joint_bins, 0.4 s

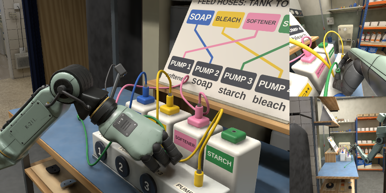R joints -7 27 107 -2 -83 53, 754 124 96, 34 51 -79, 83 -55 0, 4, tips 20 39 129, 24 69 132, 8 54 76, -14 52 67. Torso joints 546. Base. Camera 904 -453 443, -31 89 -32, 94 33 0

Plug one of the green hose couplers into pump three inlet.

128 125 127 127 133 128 0 128 134 124 129 124 124 128 128 128 128 128 128 128 128 128 128
